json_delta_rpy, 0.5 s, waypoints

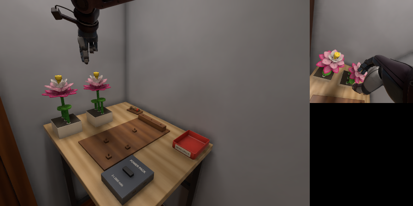R 435 -105 320, 0 0 -100, 89 46 0, 33, tips 13 16 105, 20 62 106, 6 62 105, -8 34 56, -18 33 50. Base. Camera -127 -368 402, 92 0 -38, 3 -100 7

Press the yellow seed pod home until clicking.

{"done": true}
